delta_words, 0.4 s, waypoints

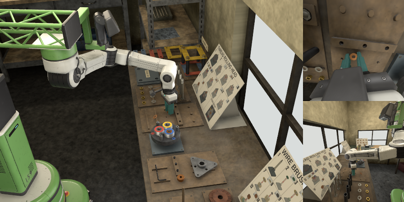R 38 1131 1490, 0 100 0, 41 0 -91, 23. Base. Camera 1962, -3 58 81, 100 5 0

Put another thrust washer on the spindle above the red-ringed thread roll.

R left 14 up 58 near 61 close 23 B500500500
